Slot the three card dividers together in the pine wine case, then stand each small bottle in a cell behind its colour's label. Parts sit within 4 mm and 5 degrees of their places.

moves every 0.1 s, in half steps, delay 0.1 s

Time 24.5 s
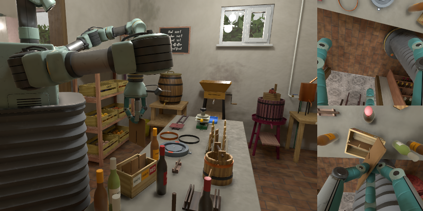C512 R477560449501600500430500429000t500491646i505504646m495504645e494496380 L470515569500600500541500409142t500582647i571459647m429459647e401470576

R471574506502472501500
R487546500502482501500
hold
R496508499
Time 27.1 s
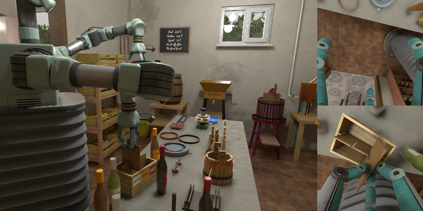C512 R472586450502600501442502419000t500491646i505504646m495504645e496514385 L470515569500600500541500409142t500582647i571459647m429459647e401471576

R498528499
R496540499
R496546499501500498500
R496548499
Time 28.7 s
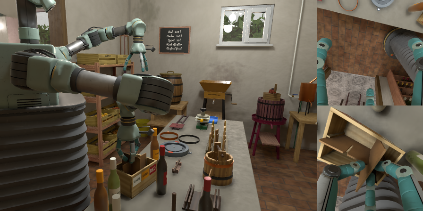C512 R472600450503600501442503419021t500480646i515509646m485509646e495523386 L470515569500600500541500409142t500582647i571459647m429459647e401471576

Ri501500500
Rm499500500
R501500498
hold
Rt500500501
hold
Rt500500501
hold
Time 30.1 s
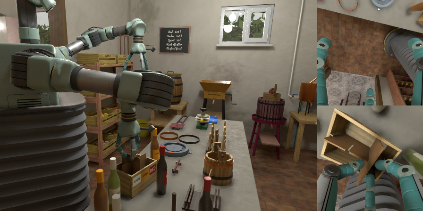C512 R472595450501600500443501418025t500479647i517510646m483510646e496519386 L470515569500600500541500409142t500582647i571459647m429459647e401471576

R515484519
R513500519
R509512511
R501522502
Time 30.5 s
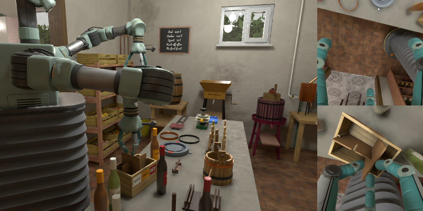C512 R473591452500600500443500418024t500479647i517510646m483510646e496517388 L470515569500600500541500409142t500582647i571459647m429459647e401471576

R499528498
R497534497
R497540497
R499542498m499501501
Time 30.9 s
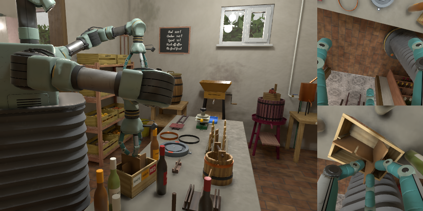C512 R474595453500600500443500418023t500480647i516509645m484509646e496519388 L470515569500600500541500409142t500582647i571459647m429459647e401471576

R497542497i502502502
R497532497m498501502
hold
hold
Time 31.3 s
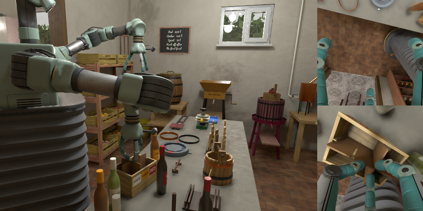C512 R474600453500600500443500418023t500480647i516510646m484510646e496523388 L470515569500600500541500409142t500582647i571459647m429459647e401471576

Ri502501502m497500502
hold
Rt500499500i502501502m496500502
R497512497t500495500i506503502m492502502
R497498497499502502500t500493500i509505502m490504502
R499474496500506500500t500492501i510506502m488505502
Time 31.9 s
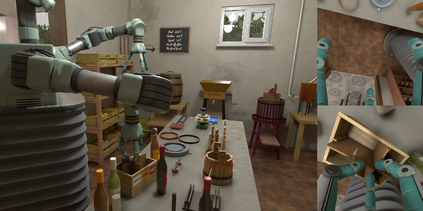C512 R474600453500600500443500418023t500480646i517510646m484510646e496523388 L470515569500600500541500409142t500582647i571459647m429459647e401471576

R504438495500518500500t500494501i510506502m488505502
R513402491500532500500t500499500i504502500m496502500
R532384484500544500500t500502500i498499499m503499499
R553384476500548500500i496498499
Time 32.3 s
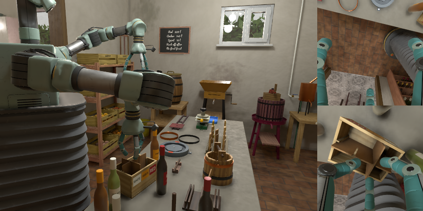C512 R475593452500600500437500423043t500472647i526515648m473514648e496519387 L470515569500600500541500409142t500582647i571459647m429459647e401471576

R579400467500550500500m504499499
R600418459500552500500
R616444453500552500500
R623464451500552500500
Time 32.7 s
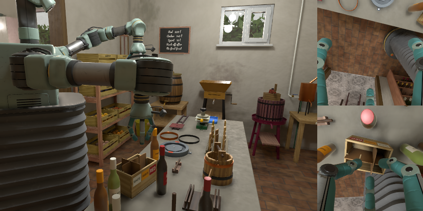C512 R486576448500600500418500443036t500474647i523513647m477513647e495509379 L470515569500600500541500409142t500582647i571459647m429459647e401471576

R626480448500552500500
R628490448500552500500
R629498446501552498500
R630502449499552498500
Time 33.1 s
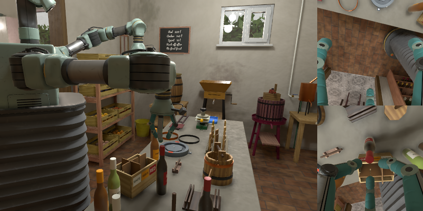C512 R506572441499600500405499469036t500474647i522513647m478513647e492507372 L470515569500600500541500409142t500582647i571459647m429459647e401471576

R629510446499552498500
R628520448499552498500
R621538451501552498500
R612556454501550498500
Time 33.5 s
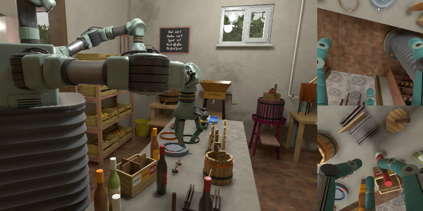C512 R528574433500600500400500497036t500474647i522513647m478513647e492508372 L470515569500600500541500409142t500582647i571459647m429459647e401471576

R592578463501550498500
R572592469499548498500
R545590482499540498500
R522576490499532498500
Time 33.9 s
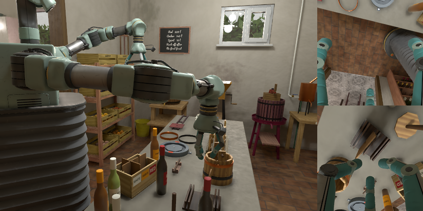C512 R544585427499600500403499525036t500474647i522513647m478513647e494515377 L470515569500600500541500409142t500582647i571459647m429459647e401471576

R507548496
hold
hold
hold
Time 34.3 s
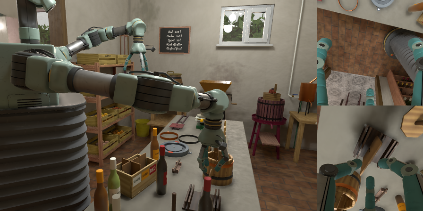C512 R547594425500600500407500538036t500474647i522513647m478513647e494521380 L470515569500600500541500409142t500582647i571459647m429459647e401471576

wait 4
R496496501
hold
hold
hold
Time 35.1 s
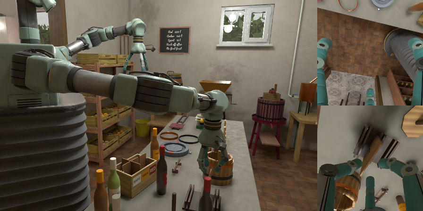C512 R547595426500600500407501538036t500474647i522513647m478513647e494521380 L470515569500600500541500409142t500582647i571459647m429459647e401471576

R498508501t500502499i498499499
R498520501t500507498i491495497m508495497
R498536501t500503500i497498500m503498500
R498544501t500503499i496497498m505497498
R498546499t500510496i488493494m512493494
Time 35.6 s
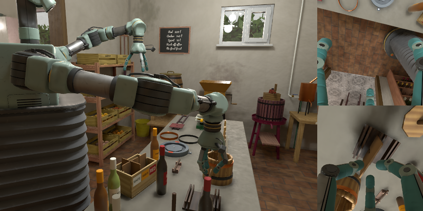C512 R547598426500600500407500538025t500479646i517510645m482511645e494522381 L470515569500600500541500409142t500582647i571459647m429459647e401471576

R496540499t500503501i498499501m502499501
R498524499
Rt500499503i502501504m497501504
Rt500504500i498499501m501499501
